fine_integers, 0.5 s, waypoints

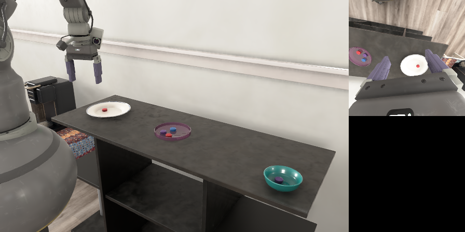R 494 58 846, 1 0 -100, 0 100 0, 94. Camera -436 -524 1137, 89 24 -38, 26 -97 -1
49427,5849,84556,-11,31337,37,9400

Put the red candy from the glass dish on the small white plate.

47621,-11750,78826,-694,28029,174,3579
